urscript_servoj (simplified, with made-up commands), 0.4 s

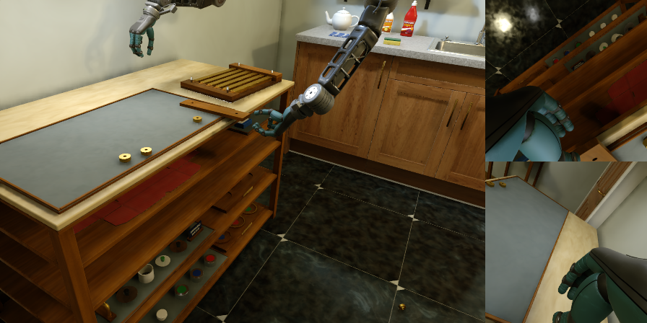R joints -31 16 3 126 11 -58 8, 364 -292 974, 0 0 -100, 100 0 0, 26, tips 15 27 124, 24 67 125, 6 67 125, -10 40 66. L joints 10 52 -62 70 136 -44 54, 331 244 840, 13 -99 -3, 2 -3 100, 30, tips 15 -24 124, 24 -69 125, 7 -69 126, -10 -40 66. Torso joints 580. Base. Camera 1221 849 1295, -70 -52 -50, -62 79 5
right: servoj([-0.5347, 0.2819, 0.0584, 2.1943, 0.1905, -1.0086, 0.1387])
right: rq_move(187)
right: set_thumb([0.015, 0.027, 0.124])
right: set_index([0.024, 0.067, 0.125])
right: set_middle([0.006, 0.067, 0.125])
right: set_ring([-0.010, 0.040, 0.066])
left: servoj([0.1664, 0.9022, -1.0743, 1.2136, 2.3776, -0.7603, 0.9464])
left: rq_move(175)
left: set_thumb([0.015, -0.024, 0.124])
left: set_index([0.024, -0.069, 0.125])
left: set_middle([0.007, -0.069, 0.126])
left: set_ring([-0.010, -0.040, 0.066])
set_torso([0.580])
set_base([0.000, 0.000, 0.0000])

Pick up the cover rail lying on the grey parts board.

right: servoj([-0.5344, 0.2827, 0.0592, 2.1941, 0.1920, -1.0086, 0.1384])
right: rq_move(186)
right: set_index([0.024, 0.067, 0.126])
right: set_middle([0.006, 0.067, 0.126])
left: servoj([0.1768, 0.8940, -1.0823, 1.2213, 2.3621, -0.7433, 0.9644])
left: set_index([0.024, -0.069, 0.126])
left: set_ring([-0.010, -0.040, 0.065])
set_base([0.000, 0.000, 0.0004])
